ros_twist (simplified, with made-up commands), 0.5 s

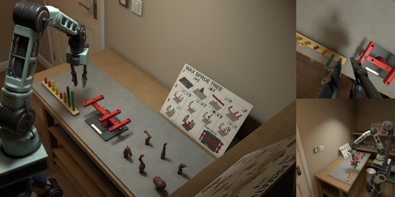R 389 282 194, 1 -1 -100, 81 -59 1, 30. Base. Camera -68 -945 1164, 45 63 -63, 85 -53 8

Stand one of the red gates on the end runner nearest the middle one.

twist: {linear: {x: -0.065, y: 0.225, z: 0.002}, angular: {x: 0.00, y: -0.01, z: 0.70}}
gripper: {position: 0.030}
cmd_vel: {linear: {x: 0.000, y: 0.000}, angular: {z: 0.000}}
